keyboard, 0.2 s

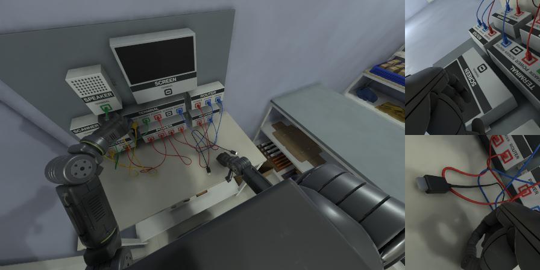R 111 726 354, 9 98 20, -70 -8 71, 0, tips 15 33 91, 16 42 92, 6 37 57, -8 35 51, -18 33 47. L -294 337 326, -46 18 87, -88 0 -47, 14, tips 14 -21 90, 14 -58 91, 5 -37 62, -8 -34 55, -18 -33 50. Base. Head -25 52. Camera 1576, 0 79 61, 100 0 0

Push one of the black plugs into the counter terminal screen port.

R> a1 r9 s1 q1 thumb -1 -5 1 index -1 5 1 middle 0 0 1
